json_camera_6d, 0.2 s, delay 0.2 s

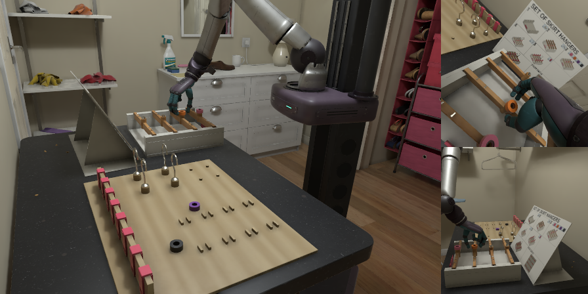R -159 -149 1338, -3 93 36, -79 21 -58, 41, tips 15 19 124, 24 75 125, 6 75 125, -10 41 60, -21 39 55. Base. Camera 1223, 3 -93 -37
{"arm": {"position": [-0.159, -0.149, 1.338], "rotation": [0.619, 0.300, -0.726, -0.785, 0.205, -0.584], "gripper": 0.041, "thumb": [0.015, 0.019, 0.124], "index": [0.024, 0.075, 0.125], "middle": [0.006, 0.075, 0.125], "ring": [-0.010, 0.041, 0.060], "little": [-0.021, 0.039, 0.055]}, "base": [0.000, 0.000, 0.000]}

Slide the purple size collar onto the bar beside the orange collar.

{"arm": {"position": [-0.154, -0.168, 1.307], "rotation": [0.632, 0.295, -0.717, -0.775, 0.211, -0.596], "gripper": 0.042, "thumb": [0.015, 0.018, 0.124], "index": [0.024, 0.075, 0.125], "middle": [0.006, 0.075, 0.125], "ring": [-0.010, 0.040, 0.064], "little": [-0.021, 0.039, 0.059]}, "base": [0.000, 0.000, 0.000]}
